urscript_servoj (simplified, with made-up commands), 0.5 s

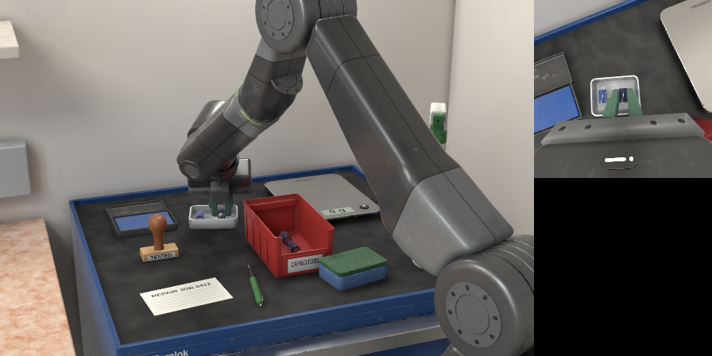R joints 70 57 71 -37 31 -114, 189 -705 900, -15 -50 -85, -96 29 0, 15. Torso joints 468. Camera 570 683 1492, -30 -89 -35, -95 32 -1
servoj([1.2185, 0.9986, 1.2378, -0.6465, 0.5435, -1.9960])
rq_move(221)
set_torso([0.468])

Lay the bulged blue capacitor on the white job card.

servoj([1.1112, 0.8138, 1.4488, -0.6547, 0.5545, -1.9514])
rq_move(231)
